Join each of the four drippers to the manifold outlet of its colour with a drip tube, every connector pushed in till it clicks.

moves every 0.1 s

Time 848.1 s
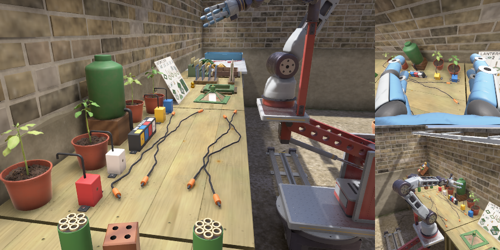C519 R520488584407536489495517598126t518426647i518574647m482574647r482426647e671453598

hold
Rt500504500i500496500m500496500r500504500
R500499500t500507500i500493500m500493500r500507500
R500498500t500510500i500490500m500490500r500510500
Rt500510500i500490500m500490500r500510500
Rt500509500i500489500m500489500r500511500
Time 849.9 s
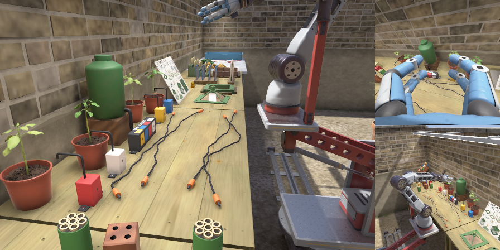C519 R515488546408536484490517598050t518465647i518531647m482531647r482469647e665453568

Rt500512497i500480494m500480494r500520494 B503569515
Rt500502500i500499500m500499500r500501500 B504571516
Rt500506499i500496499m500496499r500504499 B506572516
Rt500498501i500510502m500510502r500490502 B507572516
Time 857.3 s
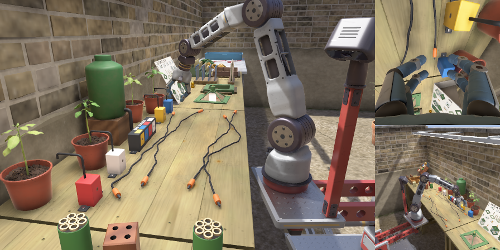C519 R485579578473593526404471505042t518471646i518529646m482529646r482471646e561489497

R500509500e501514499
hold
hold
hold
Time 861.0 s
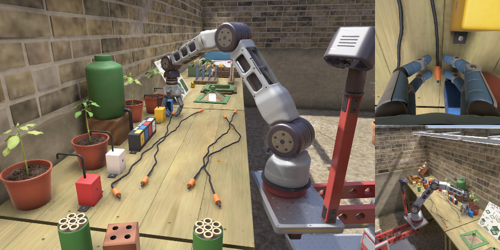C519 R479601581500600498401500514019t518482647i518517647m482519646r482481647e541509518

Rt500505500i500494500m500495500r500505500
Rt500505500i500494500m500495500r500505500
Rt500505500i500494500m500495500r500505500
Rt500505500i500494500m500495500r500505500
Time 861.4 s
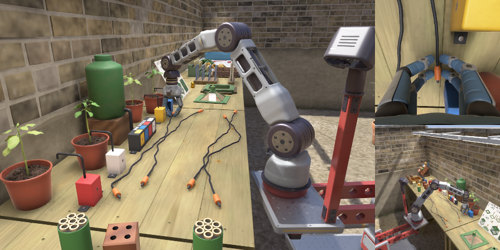C519 R479601581500600498401501514007t518488647i518511647m482514647r482485647e541509518

Rt500505500i500494500m500500501r500506500
Rt500505500i500494500m500501500r500501500
R500503500t500506499i500493499
Rt500507499i500492499r500500499
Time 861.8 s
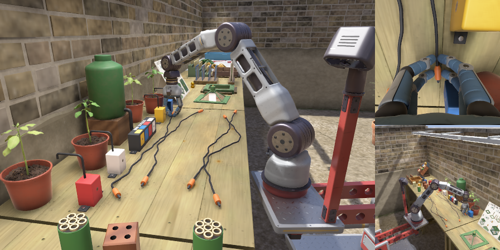C519 R479601581500600498401501514002t518490648i518508648m482515647r482486647e541509518

Rt500508497i500489495m500491497r500510496
Rt500519490i500473485m500475488r500526488
Rt500529482i500460472m500461477r500539477
Rt500532479i500456466m500458472r500541472
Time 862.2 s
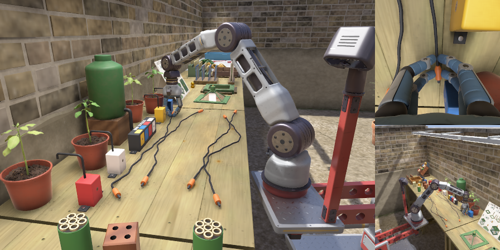C519 R479601581500600497401500514001t518491648i518508648m482513646r482489646e541509518

R501502500m500459473
R507495500501500501500
R513488500503499502500i500456467
R515483501506495505500
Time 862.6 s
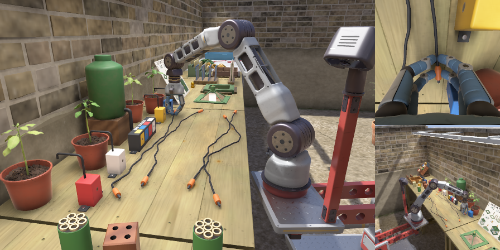C519 R483598581498600500401498513001t518491648i518508648m482513646r482489646e544507516

R514483502509490507500
R514484502511488507500
R513486502511487506500
R513487502512486506500
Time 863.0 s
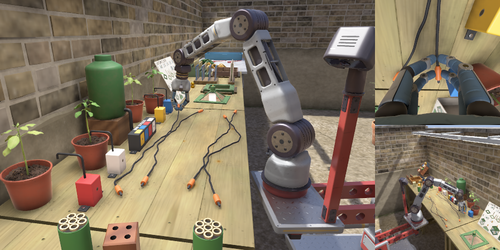C519 R488591582487598514401488494001t518491648i518508648m482513646r482489646e553499508

R513487502512486506500
R514487501512485504500
R514486501511485502500
R515485500509484499500
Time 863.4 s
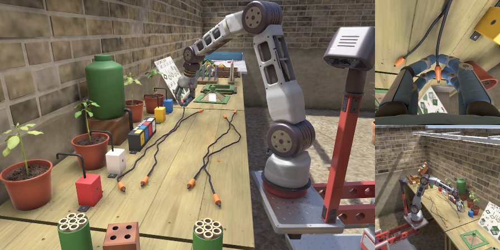C519 R494586583478594526405486471001t518491648i518508648m482513646r482489646e562493500

R517484499506483496500
R517485497505483494500
R516485493504483494500
R512490487504482494500
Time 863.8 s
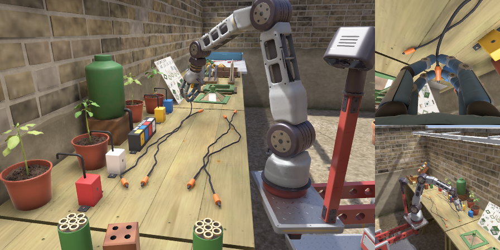C519 R500579581478594528415496447001t518491648i518508648m482513646r482489646e568490494

R508494482503482495500
R503501478503482495500
R499504477503482495500
R495507478503481495500
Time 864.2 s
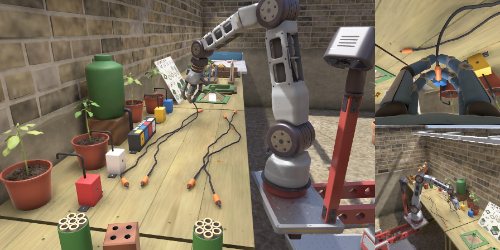C519 R501580572478594526432505427001t518491648i518508648m482513646r482489646e572488489

R493509480501482495500
R491510482499483493500
R491510484496484491500
R491510486494485490500
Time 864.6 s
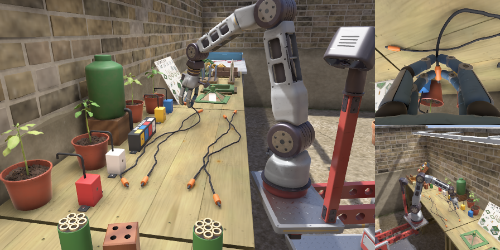C519 R498584564483597519453509412001t519491648i518508648m482513646r482489646e569489489

R491509488493486489500
R490509489493486489500
R489509489493486489500
R489511490493486490500
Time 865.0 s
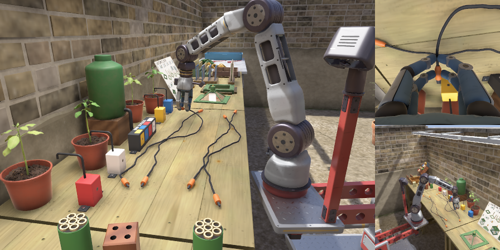C519 R494588559496600506473505404001t519491648i518508648m482513646r482489646e561492494

R488512491493487491500
R486512492494491493500
R486512494496495495500
R491508497
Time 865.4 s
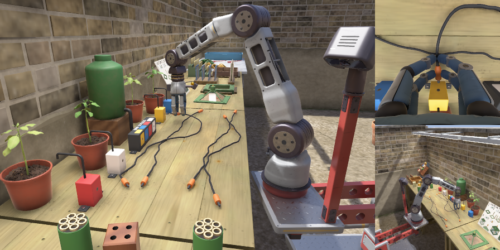C519 R488593556504600499484500401001t519491648i518508648m482513646r482489646e553496499

hold
hold
hold
R500500500
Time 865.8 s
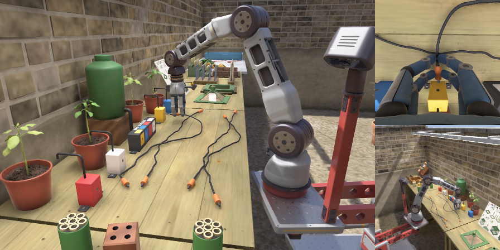C519 R488593556504600499484500401001t519491648i518508648m482513646r482489646e552496500

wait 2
R499500500
R496500500
R494500501500501499500
R494500501
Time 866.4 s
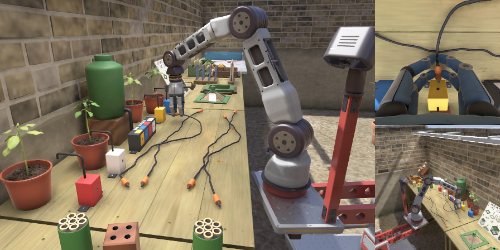C519 R486593556505600499483500401001t519491648i518508648m482513646r482489646e551497500

R494500501500501499500
R494500501500502500500
R494500501500502500500
R494500501
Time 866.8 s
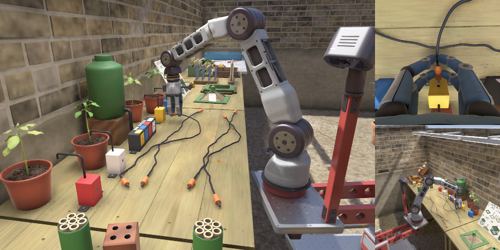C519 R484593557505600499481500402001t519491648i518508648m482513646r482489646e549498501

R494501501500501499500
R494500501
R494500501
R494500501
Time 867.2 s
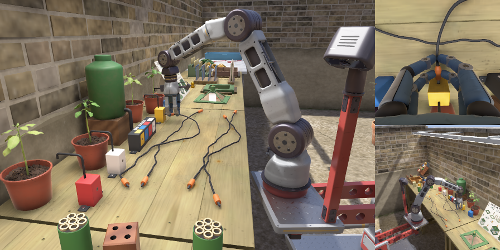C519 R482593557506600499480500402001t519491648i518508648m482513646r482489646e547499502

R494500501
R494500501
R493500502
R493500501
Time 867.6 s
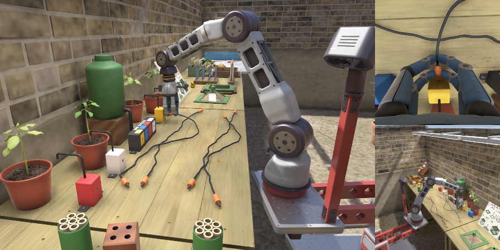C519 R480593558506600499480500402001t519491648i518508648m482513646r482489646e545500503

R492500501
R491501501r500539473
R492501501
R493500501
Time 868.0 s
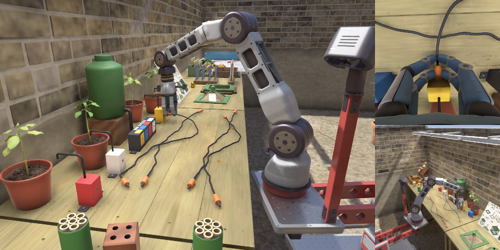C519 R478593558507600498480500402001t519491648i518508648m482513646r482489646e544501504

hold
hold
R498500501
R502500500
hold
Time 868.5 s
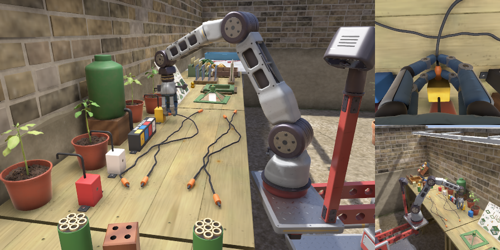C519 R478593558506600499480500402001t519491648i518508648m482513646r482489646e544501503

R501500500
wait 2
Rt500528482i500461472m500463477r500535477
R500500500t500510493i500482488m500482491r500516491
Rt500488498i500510497m500506499r500491499
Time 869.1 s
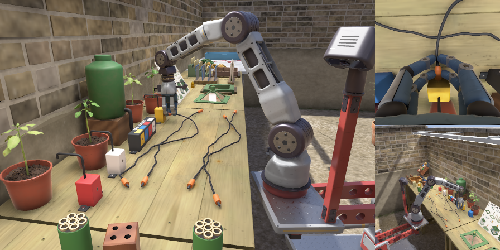C519 R478593558506600499480500402002t519490647i518508647m482513646r482489646e544501503

Rt500481499i500521499m500516500r500482501
Rt500478500i500525500m500518500r500480501
R500499500t500487501i500518501m500515501r500485501
R503491495t500496500i500507500m500505500r500494500
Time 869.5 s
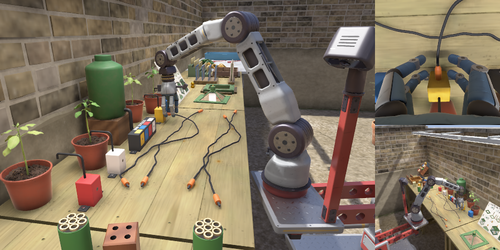C519 R479593558506600499480500402045t519469646i518530646m482530646r482470646e544501503

R505482488501500502500t500501500i500501500r500499500
R504477474503497506500i500499500m500499500r500501500
R502480463505494510500
R500485460507490511500
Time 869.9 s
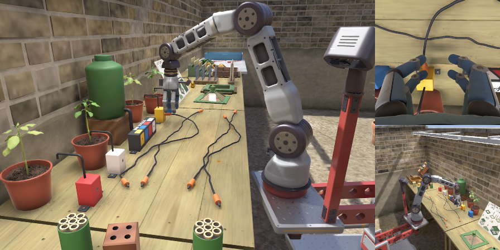C519 R480584546496600504486504401043t519471646i518530646m482530646r482470646e553494494

R499490463507487511500
R498493465507485511500
R498494466507485512500
R497495465506485511500
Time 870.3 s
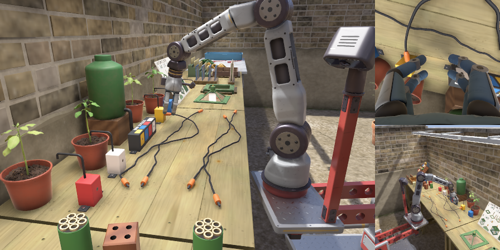C519 R478582532478597513506514401043t519471646i518530646m482530646r482470646e566488482

R497495463506484509500
R495496460505482505500
R494496457504481502500
R494496455503481500500
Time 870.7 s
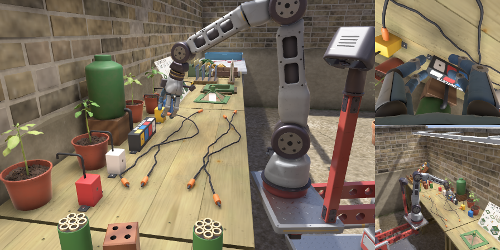C519 R475580515469594513529522407043t519471646i518530646m482530646r482470646e575486475

R494496455502481500500
R493497455502481499500
R493498455502480499500
R493498455502480499500
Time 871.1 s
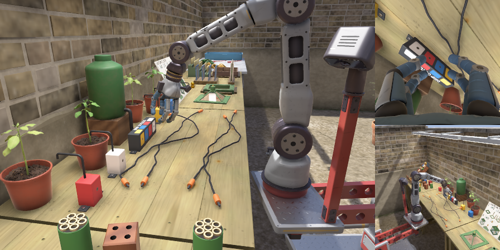C519 R472578496467594508554525420043t519471646i518530646m482530646r482470646e578486472

R493498455502481500500
R493499455502481500500
R493499455502480500500
R492499455503480500500
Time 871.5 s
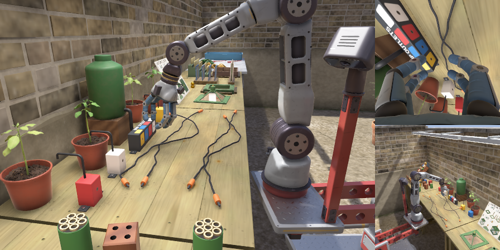C519 R469578477466594502574528439043t519471646i518530646m482530646r482470646e578486470

R492499455503481500500
R492500455502481500500
R492501456501480500500
R493501456501480501500
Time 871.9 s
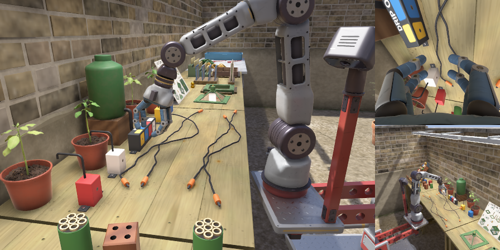C519 R465578458467594496588530464043t519471646i518530646m482530646r482470646e574486469

R493501456501480501500
R492502455502481501500
R492504455502481501500
R491504453502482502500
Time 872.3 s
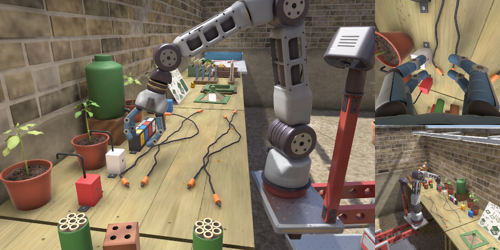C519 R462579439467594490594532490043t519471646i518530646m482530646r482470646e569487465

R492506454503484502500
R493509462502489501500
R496510474501494500500
R498507487
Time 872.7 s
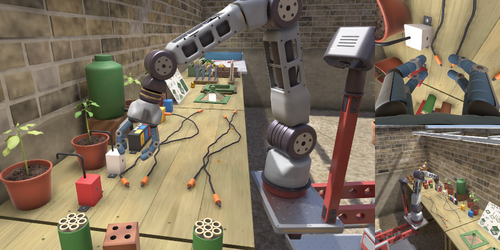C519 R459582425468594489594533504043t519471646i518530646m482530646r482470646e562489461

hold
hold
R500500500
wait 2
R495502499501500499500t500503500i500497500m500497500r500503500
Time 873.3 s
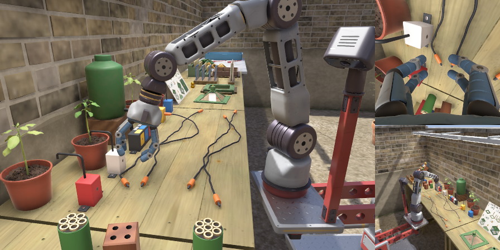C519 R459583424468594488594533504043t519471646i518530646m482530646r482470646e561489460

R489505497502501496500i500494499m500495499r500506499
R486508496503501493500t500513497i500481495m500481495r500519495
R487509496504501490500t500501500i500499500m500499500r500501500
R488513496506501487500m500503502
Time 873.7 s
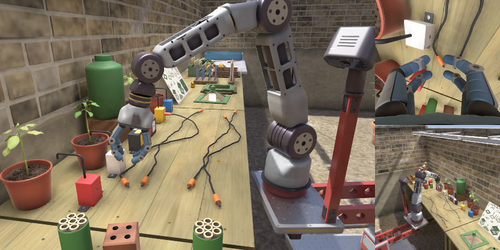C519 R454585423476597492597524504023t519479645i518518644m482518644r482482644e552492457

R488516496507502486500t500494502
R491517497506502487500
R494517498505501488500m500501500
R496519499504501491500
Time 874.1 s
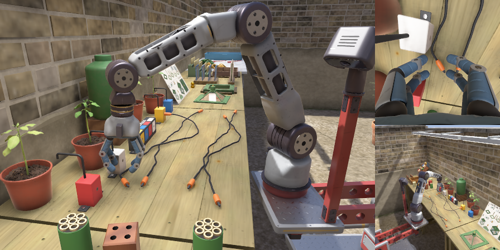C519 R451592422496600501600504503037t519473647i518526646m482526647r482474646e538500451

R497520500502501495500
R499517500
R500513500
R500508500
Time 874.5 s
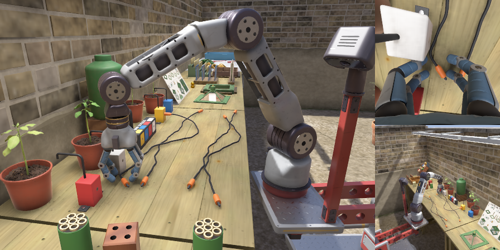C519 R450599422500600502600500502037t519473647i518526646m482526647r482474646e533503450

hold
hold
hold
R501500500t500504500i500498501m500497500r500502501
R502501500t500505500i500494501m500495500r500506501
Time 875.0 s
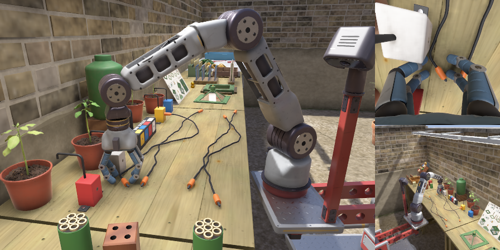C519 R450600422500600502600500502035t519475647i518526647m482525647r482474647e533503450

R503501500t500505500i500491500r500509500
R503501500t500505500i500494500m500495500r500506500
R503500500t500505500i500495500m500495500r500505500
R502500500t500505500m500495500r500503500
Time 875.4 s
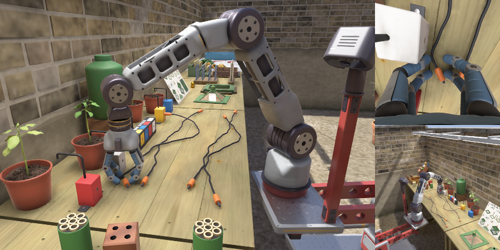C519 R452600422500600502600500502021t519481647i518518647m482519647r482482647e533502450

Rt500507498i500489497m500490497r500511497
R500500500501499500500t500501500i500499500m500499500r500501500
R500500500501496500500m500500501
R499501500500492500500m500502501
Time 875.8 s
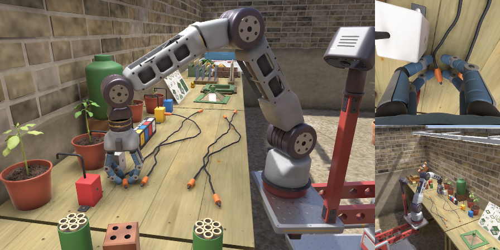C519 R452600422500600503600500506016t519483647i518515646m482517647r482484647e534502450

R498501500500489500500
R498501500500489500500
hold
hold
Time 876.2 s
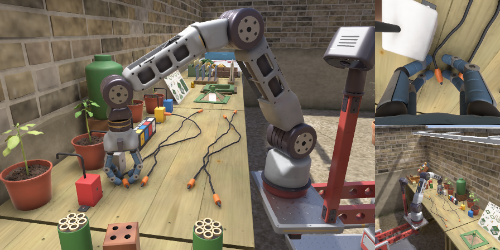C519 R451601422499600503598500518017t519483647i518516647m482517647r482484647e533503450

hold
R500502500t500504500i500496500m500496500r500504500
Rt500505500i500495500m500495500r500505500
R501503500t500505500i500494500m500495500r500505500
